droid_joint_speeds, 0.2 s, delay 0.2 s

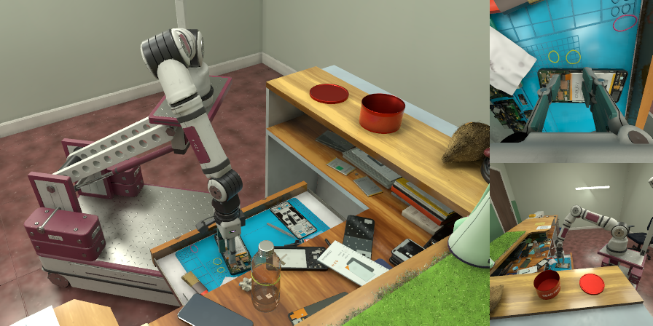R joints 79 65 23 95 -47 29 -60, 539 -477 32, 0 -1 -100, -56 83 -1, 39. Torso joints 385. Camera 786 -1296 980, -19 78 -60, 98 22 -2

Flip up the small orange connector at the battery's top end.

[-0.04, -0.03, -0.07, 0.08, -0.05, -0.13, 0.08, 0.71, 0.000]
